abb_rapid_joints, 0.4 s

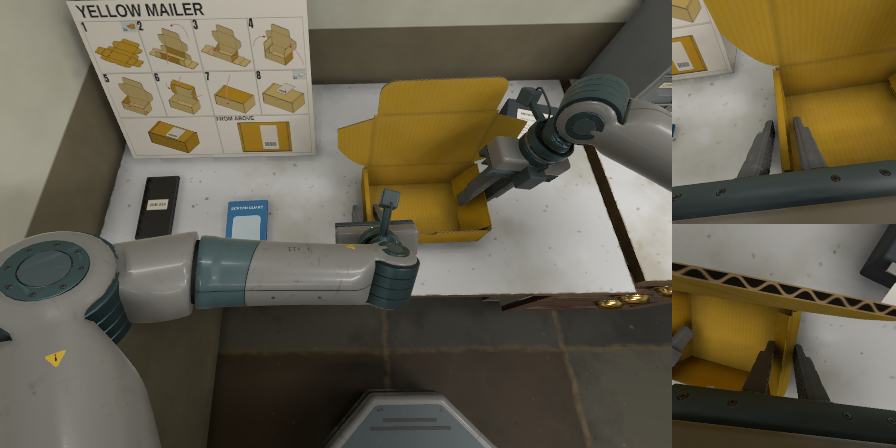R joints 71 23 -74 81 80 -84 53, 680 -59 41, -1 25 -97, 2 -97 -25, 29. L joints 82 35 -111 118 27 -76 102, 660 155 31, 68 2 -73, 3 -100 0, 30. Torso joints 685. Base. Camera 383 211 636, 38 1 -92, -1 -100 -1
T_ROB_R: MoveAbsJ [70.7,23.1,-73.7,81.0,79.6,-83.6,52.9], vmax, fine, tool0;
T_ROB_R: g_MoveTo 29.1;
T_ROB_L: MoveAbsJ [82.3,35.3,-110.7,118.2,26.5,-75.7,102.0], vmax, fine, tool0;
T_ROB_L: g_MoveTo 30.1;
Set_torso [684.9];
Set_base [0.0,0.0,0.0];

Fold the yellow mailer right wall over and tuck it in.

T_ROB_R: MoveAbsJ [73.9,19.5,-81.2,84.6,68.9,-88.8,62.4], vmax, fine, tool0;
T_ROB_R: g_MoveTo 19.7;
T_ROB_L: MoveAbsJ [93.8,35.7,-106.0,115.3,60.9,-74.0,87.7], vmax, fine, tool0;
Set_base [0.2,0.0,0.0];
